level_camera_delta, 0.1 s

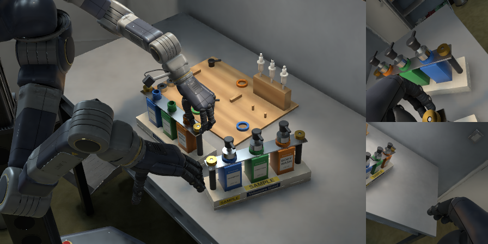R -90 776 763, 0 100 0, 92 0 38, 96, tips 15 -12 123, 21 106 124, 4 106 125, -13 107 122, -28 104 102. L -31 1018 1240, 0 100 1, -75 0 66, 20, tips 15 -29 124, 24 -65 125, 6 -63 125, -10 -40 63, -21 -40 57. Base. Camera 1160, -5 63 78, 100 7 0

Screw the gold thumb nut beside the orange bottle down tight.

R500500500t500500500 L498501500499547501485t502483495i498510497m499510496r500500498l500500498 B500500500
